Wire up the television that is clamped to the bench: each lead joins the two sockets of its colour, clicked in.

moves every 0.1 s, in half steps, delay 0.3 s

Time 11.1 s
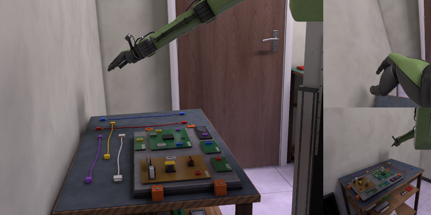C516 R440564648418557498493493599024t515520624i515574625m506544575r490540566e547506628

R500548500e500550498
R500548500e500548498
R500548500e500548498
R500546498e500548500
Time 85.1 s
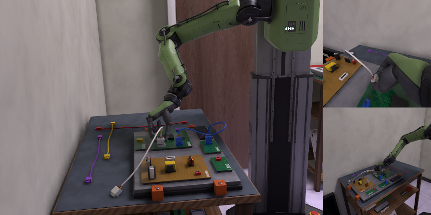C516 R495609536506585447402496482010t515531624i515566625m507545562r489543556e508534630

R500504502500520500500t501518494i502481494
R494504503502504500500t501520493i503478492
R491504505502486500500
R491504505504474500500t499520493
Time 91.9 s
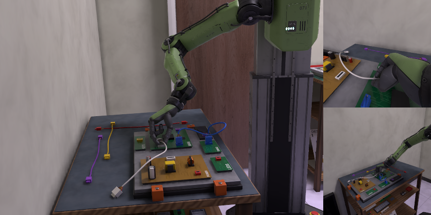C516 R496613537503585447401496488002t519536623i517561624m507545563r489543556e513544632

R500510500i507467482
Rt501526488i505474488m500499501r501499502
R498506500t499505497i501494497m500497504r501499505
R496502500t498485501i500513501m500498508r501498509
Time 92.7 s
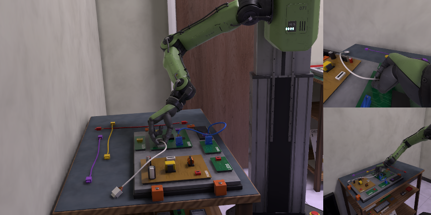C516 R495612537504585447401497488016t516525624i516571625m507543570r490540564e511541632

R499458540516512520500t500502500
R504460553519518530500
R502466557520516533500t500502500
R496476552519510528500
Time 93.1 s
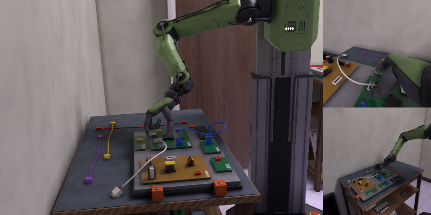C516 R493605542496587452401490491032t515514624i515578625m507544574r490540566e503522623

R494488538514506520500
R495496524511504511500
R499500512
hold
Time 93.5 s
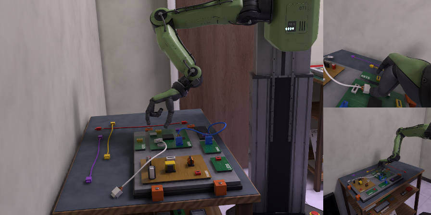C516 R492599552475590463404472497030t515516624i515578625m507544574r490540566e501514616

hold
hold
hold
hold
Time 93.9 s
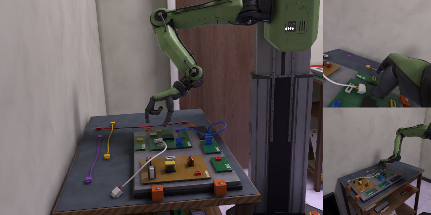C516 R492599554473590466404471497030t515516624i515578625m507544574r490540566e502515618

R500494500
R500482500e500482498
R502464500e500466498
R502450500e500454498
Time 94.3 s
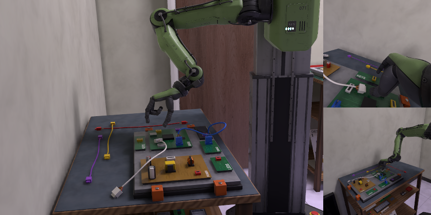C516 R492599553473590466404471497030t515516624i515578625m507544574r490540566e502515618

R500446502e500450498
R498452502e500450498
R498464502e500458498
R500480500e500476498
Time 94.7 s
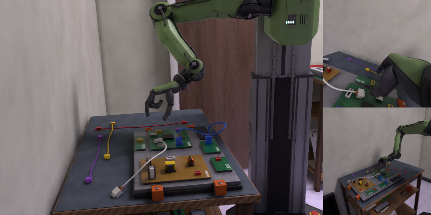C516 R492590553473590466405470497030t515516624i515578625m507544574r490540566e502507618

hold
hold
hold
R500500500
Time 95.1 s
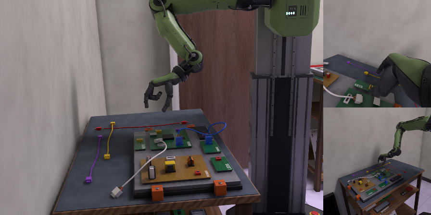C516 R492585554473590466404471497030t515516624i515578625m507544574r490540566e502501618

hold
B498500508
B493500523
B487500541
R502498498 B483499555
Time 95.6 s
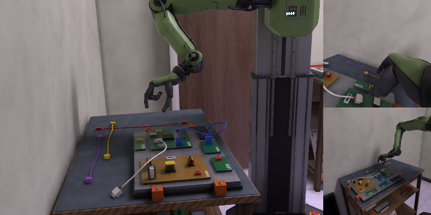C516 R492586553473590466404471497030t515516624i515578625m507544574r490540566e502501617

B481499564
B480499568
B480499565
B482499560
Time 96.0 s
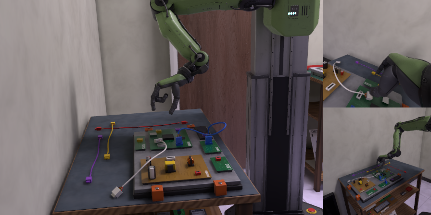C516 R502585541478590463406471485030t515516624i515578625m507544574r490540566e504502605

B486499548
B490500533
B495500515
R500502500
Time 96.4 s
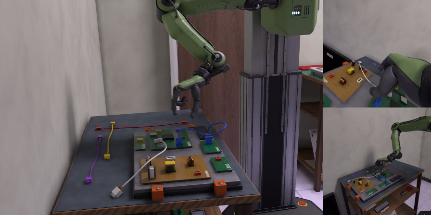C516 R519585527485590460410471468030t515516624i515578625m507544574r490540566e509502592

hold
R500500500
hold
hold
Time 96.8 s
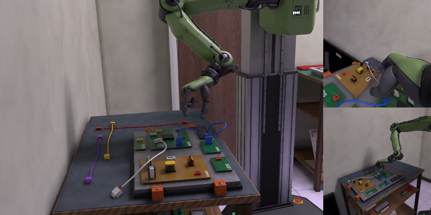C516 R523586525487590459411471464030t515516624i515578625m507544574r490540566e510502590

R488498501503502506500t500502500i500498500
R472498501507504513500t500505500i500495500
R451500502514510522500t500502500i500499500
R437500503521512529500
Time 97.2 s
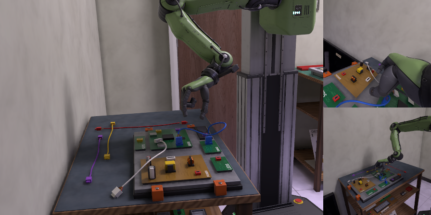C516 R523585525486590459411470464030t515516624i515577625m507544574r490540566e510502590

R435506507529514530500t500499500
R437508507533514526500
R445516508538516520500
R451518508541516515500
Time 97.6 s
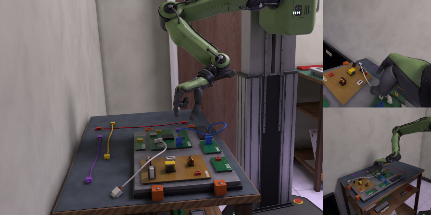C516 R512586526469591471415461466026t515518624i515576625m507544574r490540566e511515599

R459524509545516509500
R465528510550516504500
R473532511553516496500
R481534510555514490500
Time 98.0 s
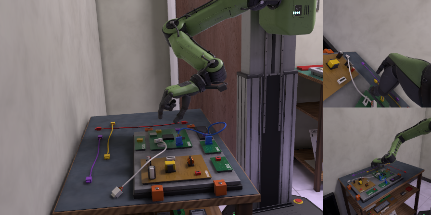C516 R500589529456590501416460464027t515518624i515576625m507544574r490540566e517531601

R489534511558512483500
R495532511559510479500
R499524510547506479500
R501516508532502484500
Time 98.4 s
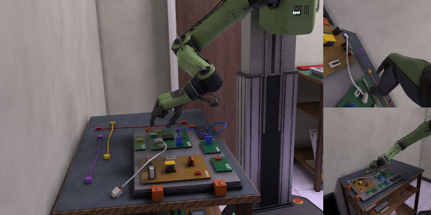C516 R496595532461585535411475462027t515518624i515576625m507544574r490540566e524542596

R501506506515500492500
hold
R500500502500500500500
R500500500
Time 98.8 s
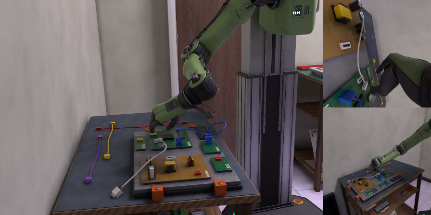C516 R496601535476572565407503463027t515518624i515576625m507544574r490540566e533548586

hold
hold
hold
R499510508498500502500
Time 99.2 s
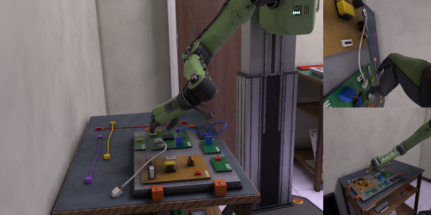C516 R496601535476572565407503463027t515518624i515576625m507544574r490540566e533548586

R496522516
R493532523496500504500
R493536523
R493536523496498502500
R494532519
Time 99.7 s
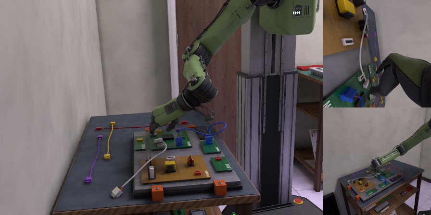C516 R495603537476572565407502463027t515518624i515576625m507544574r490540566e532549587

R494524515498500500500
R497520510
R499512506
R500506504
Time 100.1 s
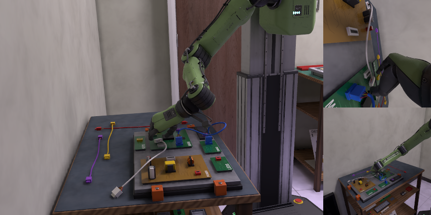C516 R494610541474574562408500462027t515518624i515576625m507544574r490540566e532550591

R500502502
hold
hold
Rt500504500i500496500
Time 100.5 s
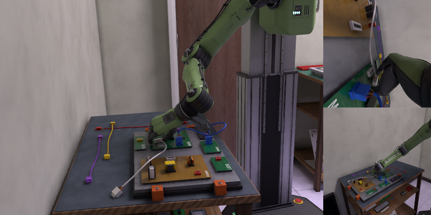C516 R493613543475574562407500462027t515518624i515576625m507544574r490540566e533551592

Rt500505500i500495500
Rt500505500i500495500
Rt500504500i500495500
Rt500504500i500495500
Rt500504500i500495500
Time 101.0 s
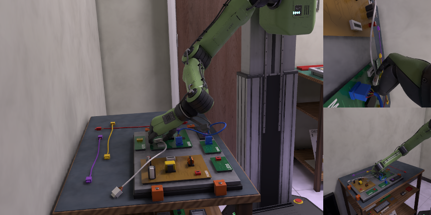C516 R493613543475574562407500462021t515522624i515572625m507544574r490540566e533551592

R500500500t500504500i500495500
Rt500504500i500495500
Rt500504500i500495500
Rt501506498i501493498
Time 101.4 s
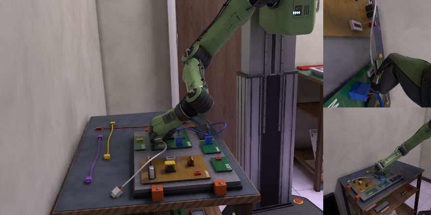C516 R493613543475574562407500462015t515526624i515567625m507544574r490540566e533551592

Rt501514496i502487495m500500497r500500497
Rt502520494i503481493
Rm500500497r500500497
Rt502520494m500500497r500500497
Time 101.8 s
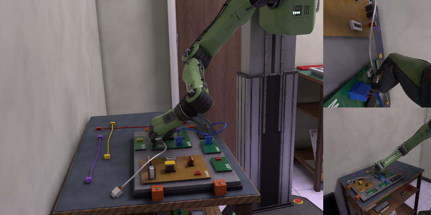C516 R493613543475574562407500462011t515528624i515564625m507544574r490540566e533551592

Rm500500497
Rm500500497r500500497
hold
Rm500500497r500501497
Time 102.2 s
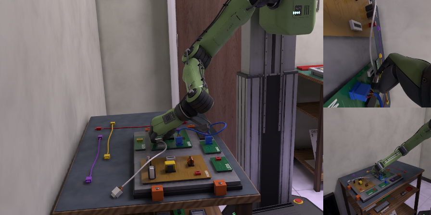C516 R493613543475574562407500462010t515529624i515563625m507544570r490540561e533551592

hold
Rm500500497r500501498
hold
Rm500501498r500501499
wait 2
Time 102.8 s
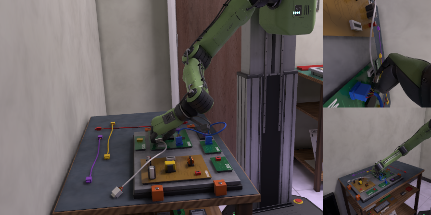C516 R493613543475574562407500462010t515529624i515563625m507545563r490542556e533551592

R500490500e500490502
R500474500e500474502
R500456500e498460502
R500446500e498452502
R500442500e496450502
R500448500e498452502
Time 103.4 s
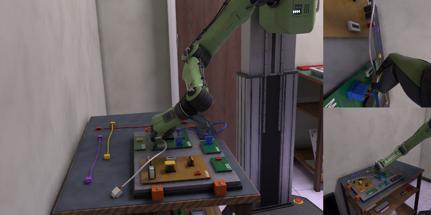C516 R493611543475574562407500462010t515529624i515563625m507545563r490542556e533549592

R500458502e502456502
R500476502e504468502
Re502486500
R502500500
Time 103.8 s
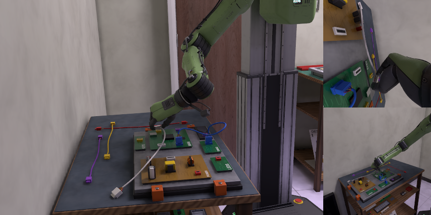C516 R493599543474574562407500462010t515529624i515563625m507545563r490542556e532536592

hold
hold
hold
R498498500492510503500t502521493i504480493r500501499
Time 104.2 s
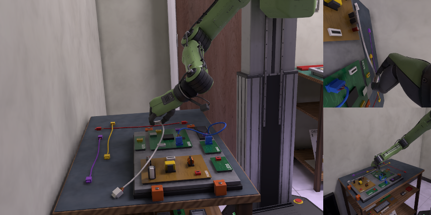C516 R493597543475574562407500462010t515529624i515563625m507545563r490542556e533535592

R496498502483520508500t502522492i504479492
R490496503472536515500
R487494505463550522500
R488492503457558527500t502521493
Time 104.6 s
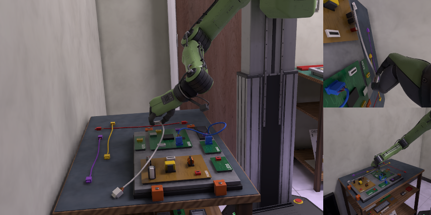C516 R493597543477577560405496469010t515529624i517563625m507545563r490543555e533535592

R492494501454556529500
R494494497452554531500
R498494496450552530500
R503494490448548530500
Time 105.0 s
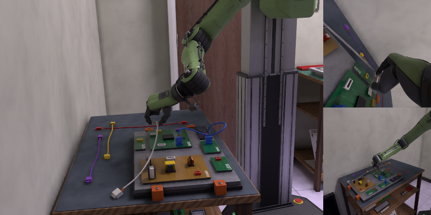C516 R491596543482588543404475510010t515529624i517563625m507545563r490543555e534535589

R507496489448546530500
R516496484444542530500
R522494480442536530500
R533490478438528527500
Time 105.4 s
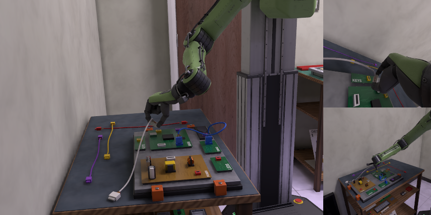C516 R490596540474594521418467547010t515529624i517563625m507545563r490543555e535535588

R539488478437518523500
R536490486442490513500
R525494497455460507500t504521493
R506504505476436499500
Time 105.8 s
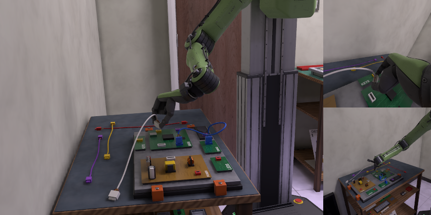C516 R496594534455588485440483578010t515529624i517563625m507545563r490543555e535537592

R491514507494426497500
R483520506510424497500
R483524506518426498500
R485528508527426497500
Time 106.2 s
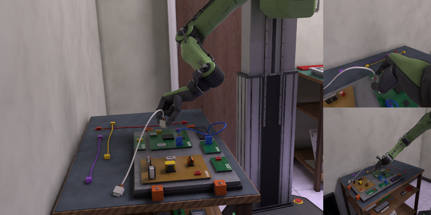C516 R498594533467581452415496552010t516529624i517563625m507545563r490543555e524528609

R487532511528432499500
R491538507521454496500
R498540504511476495500
R502528502505492494500
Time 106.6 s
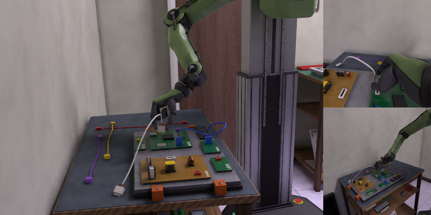C516 R496600535493589456400493502010t516529624i517563625m507545563r490543555e515513612

hold
hold
R500498498
R500498498500500500500
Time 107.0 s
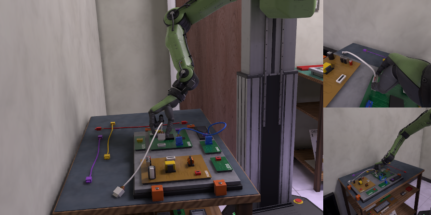C516 R496605536500591460401495491010t516529624i517563625m507545563r490543555e517516614

R500500500
R498504500498506498500
R496508502496510498500
R498510502496510498500
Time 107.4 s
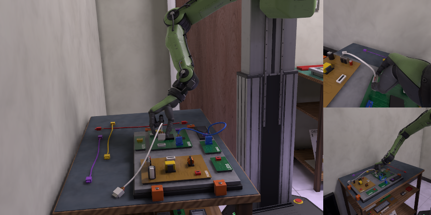C516 R496605535500591459401495491010t516529624i517563625m507545563r490543555e517516614

R498512502
R500510498500502498500
R500506498
R500504498
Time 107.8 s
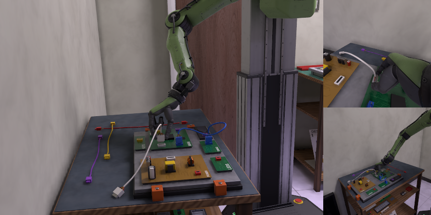C516 R495607536499591458400497496010t516529624i517563625m507545563r490543555e518519614

R500502496
hold
R502500502
R501500506502500500500
